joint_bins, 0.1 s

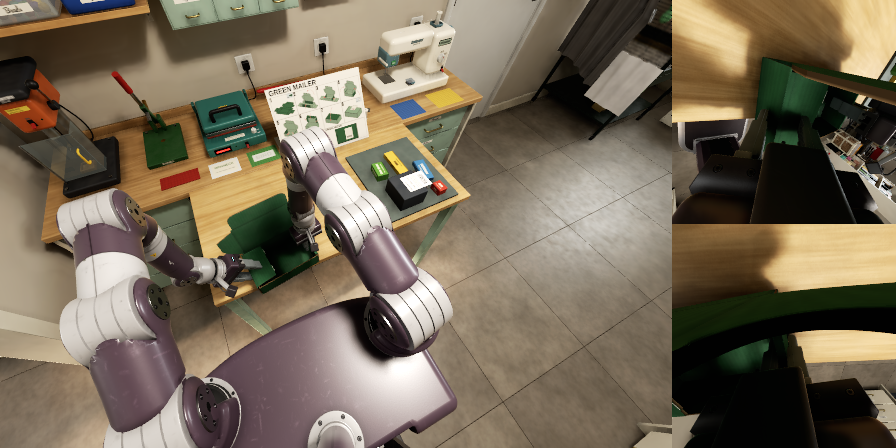R joints -9 70 -3 103 0 11 1, 447 -131 33, -1 0 -100, 14 -99 0, 13. L joints 2 64 8 108 96 37 -89, 420 72 66, 9 -59 -80, 14 -79 60, 44. Torso joints 787. Base. Camera 5 -29 869, 48 -23 -84, -43 -90 0

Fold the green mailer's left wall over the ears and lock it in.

128 128 128 128 128 128 128 20 118 127 126 128 128 110 137 107 128 128 128 128
